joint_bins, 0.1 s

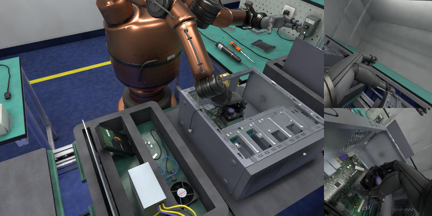R joints -24 94 -39 49 82 60 -122, 566 110 119, 3 14 -99, -3 99 14, 64, tips 15 1 105, 17 78 105, 3 78 105, -11 78 102. L joints -17 103 -82 126 -152 107 -30, 481 360 356, 88 -48 -1, -46 -83 -31, 81, tips 13 10 103, 18 -89 104, 3 -89 105, -11 -90 102. Torso joints 266. Camera 996 -390 734, -63 31 -71, 44 90 1

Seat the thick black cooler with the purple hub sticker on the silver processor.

128 129 128 127 128 128 128 158 128 128 128 128 128 128 128 128 128 128 128 128 128 128 128 128 128 128 128 255 128 128 128 128 128 128 128 128 128 128 128 128 128
